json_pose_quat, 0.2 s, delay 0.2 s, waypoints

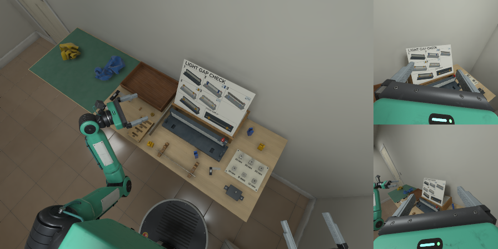R 389 -390 1423, 83 55 -8, 55 -83 -4, 110. L 560 273 1320, 77 -60 -21, -63 -77 -8, 110. Base. Camera 309 -108 2022, 33 21 -92, 41 -91 -6
{"right": {"position": [0.389, -0.390, 1.423], "rotation": [0.209, -0.708, -0.201, -0.644], "gripper": 0.110}, "left": {"position": [0.560, 0.273, 1.320], "rotation": [0.182, 0.724, -0.283, 0.602], "gripper": 0.110}, "base": [0.000, 0.000, 0.000]}

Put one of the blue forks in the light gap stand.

{"right": {"position": [0.390, -0.389, 1.423], "rotation": [0.209, -0.707, -0.202, -0.645]}, "left": {"position": [0.559, 0.274, 1.319]}, "base": [0.006, -0.004, 0.000]}
